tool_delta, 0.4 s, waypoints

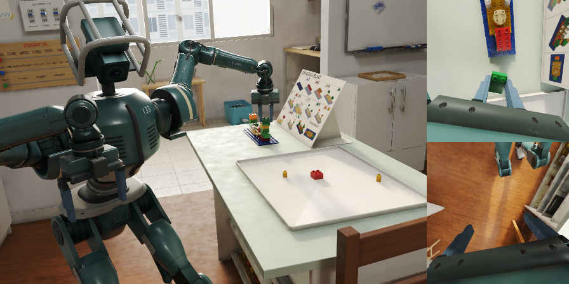R -275 376 776, 0 100 0, 72 0 70, 110. L 189 427 1590, 2 99 11, 99 0 -15, 31. Base. Camera 558, -2 31 95, 100 7 0

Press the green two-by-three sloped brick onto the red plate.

R500500500 L585492515504501463469 B500500500
